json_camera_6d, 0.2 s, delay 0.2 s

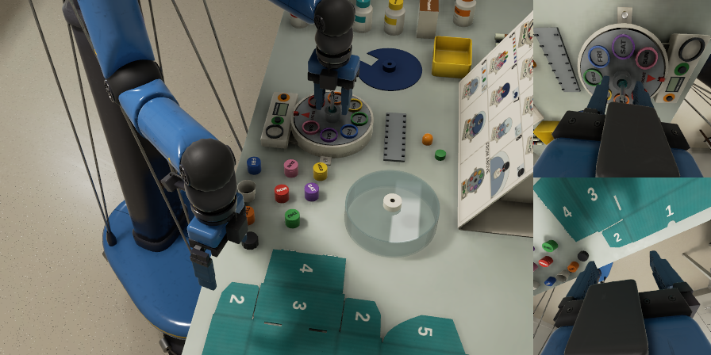R -71 130 1188, 5 66 75, -45 68 -58, 94. L 139 -154 1524, 5 66 75, -94 -22 27, 45. Base. Camera 1113, -5 -66 -75
{"right": {"position": [-0.071, 0.130, 1.188], "rotation": [0.893, 0.304, -0.332, -0.447, 0.684, -0.577], "gripper": 0.094}, "left": {"position": [0.139, -0.154, 1.524], "rotation": [-0.343, 0.715, -0.610, -0.938, -0.223, 0.266], "gripper": 0.045}, "base": [0.000, 0.000, 0.000]}

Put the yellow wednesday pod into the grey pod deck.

{"right": {"position": [-0.071, 0.130, 1.188], "rotation": [0.893, 0.304, -0.333, -0.447, 0.684, -0.577], "gripper": 0.094}, "left": {"position": [0.136, -0.192, 1.481], "rotation": [-0.211, 0.737, -0.642, -0.976, -0.121, 0.181], "gripper": 0.048}, "base": [0.000, 0.000, 0.000]}
